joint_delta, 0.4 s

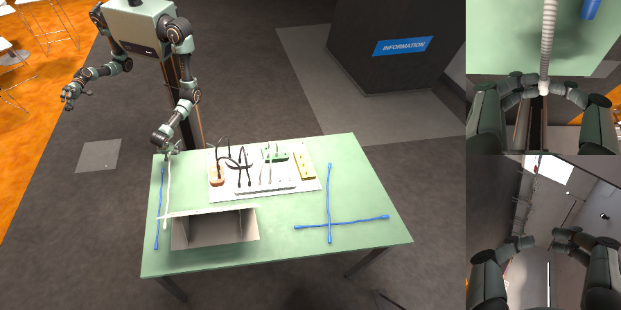R joints -14 11 129 51 -30 -59, 533 -162 421, 90 44 -1, -17 36 92, 23, tips 0 -20 129, 12 19 131, -12 20 131. L joints 4 5 83 18 -107 122, 362 222 59, -33 -21 -92, 51 -86 2, 11, tips 0 15 129, 12 -13 130, -12 -13 131. Torso joints 887. Base. Camera 1015 990 1188, -55 -30 -78, -43 90 -4

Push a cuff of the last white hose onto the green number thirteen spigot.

R501500499499500500500t500500500i500500500m500500500 L377661642756545425489t500489493i500508496m500511494 B500500500
